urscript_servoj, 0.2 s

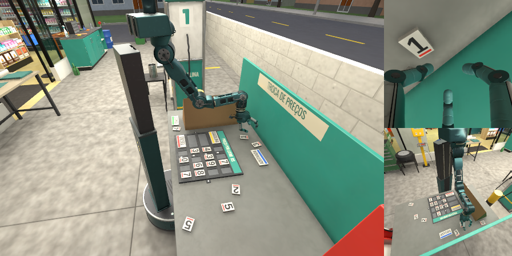R joints 27 26 75 -15 -101 -23, 544 -262 79, 54 -25 -80, 83 4 55, 59, tips 0 -38 152, 33 19 152, -32 19 152. Torso joints 811. Base. Camera -264 -940 819, 37 71 -60, 88 -48 -2
servoj([0.4695, 0.4566, 1.3095, -0.2563, -1.7690, -0.3979])
rq_move(154)
set_thumb([0.000, -0.038, 0.152])
set_index([0.033, 0.019, 0.152])
set_middle([-0.032, 0.019, 0.152])
set_torso([0.811])
set_base([0.000, 0.000, 0.0000])

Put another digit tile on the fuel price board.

servoj([0.4823, 0.5036, 1.2483, -0.0995, -1.8212, -0.0358])
rq_move(155)
set_thumb([0.000, -0.037, 0.152])
set_base([0.000, 0.000, 0.0001])
